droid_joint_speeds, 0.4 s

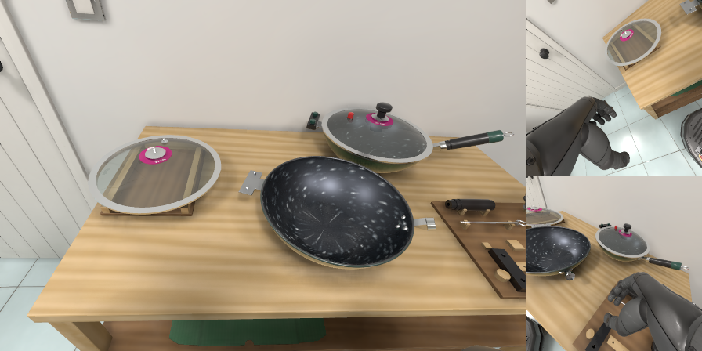R joints -48 56 106 84 99 -108 -12, 146 -648 155, 5 38 -92, 97 -25 -5, 22, tips 15 29 125, 23 65 126, 6 65 125, -10 40 66, -21 39 59. L joints 96 55 -52 113 90 -107 36, 420 238 203, -25 9 -97, -91 33 26, 67, tips 15 -6 124, 21 -88 126, 4 -87 125, -12 -88 122, -27 -87 110. Torso joints 205. Base. Head -30 33. Camera 133 -46 461, 65 -42 -64, -50 -87 6

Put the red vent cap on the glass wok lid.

[-0.12, -0.09, 0.24, -0.46, -0.42, 0.06, -1.13, 0.77, 0.000, 0.000, 0.000, 0.000, 0.000, 0.000, 0.000, 0.000, 0.000, 0.000, 0.000, 0.000, 0.000, 0.000, 0.000, 0.00, 0.00, 0.00, 0.00, 0.00, 0.00, 0.00, 0.31, 0.000, 0.000, 0.000, 0.000, 0.000, 0.000, 0.000, 0.000, 0.000, 0.000, 0.000, 0.000, 0.000, 0.000, 0.000, 0.000, 0.000, 0.000, 0.000, 0.00, 0.00]
